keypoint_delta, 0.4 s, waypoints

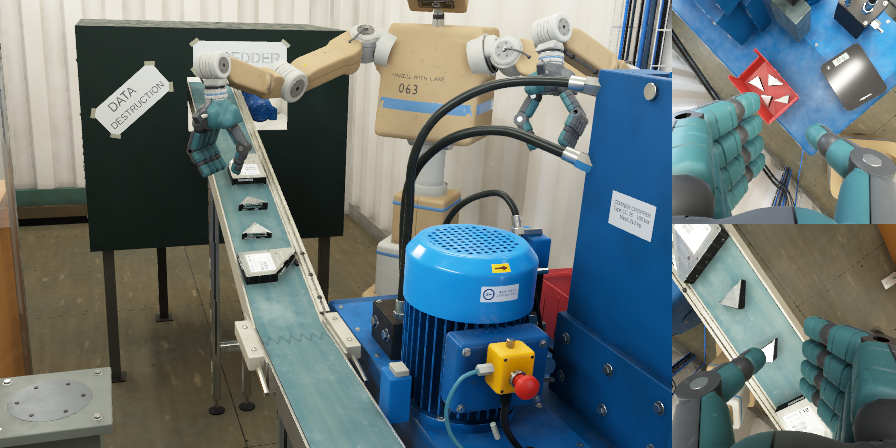R -289 438 1943, 10 100 1, -92 9 38, 44, tips 0 -36 180, 43 33 183, 14 33 183, -14 33 183, -43 33 183. L 522 302 1733, -1 93 -36, -88 17 44, 53, tips 0 41 180, 43 -38 184, 14 -38 184, -14 -38 184, -43 -38 184. Camera 742, 1 29 96, 100 -3 0

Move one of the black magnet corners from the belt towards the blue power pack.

R539532483472510518479487549t500499500i500500500m500500500r500500500l500500500 L499500499505499500497501504t500500500i500500500m500500500r500500500l500500500
